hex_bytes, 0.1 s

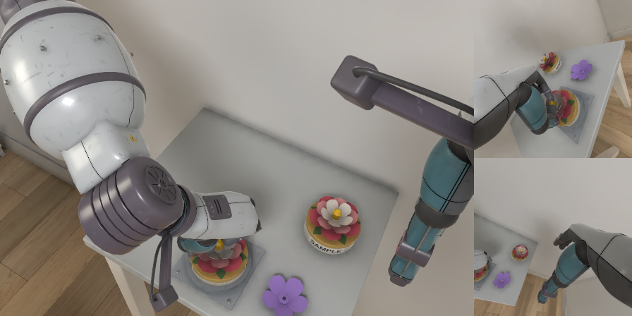R 197 318 204, 0 100 0, 61 0 79, 119, tips 21 -14 152, 30 130 154, 6 130 155. L -6 596 314, -10 97 21, -91 -1 -41, 3, tips 24 -40 133, 27 -71 135, 9 -54 89. Camera 1459, 3 77 63, 100 -4 0

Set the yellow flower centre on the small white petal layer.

800800800800800800000800800800800800800800800800800800800800800800FFA800800800800800800800800800
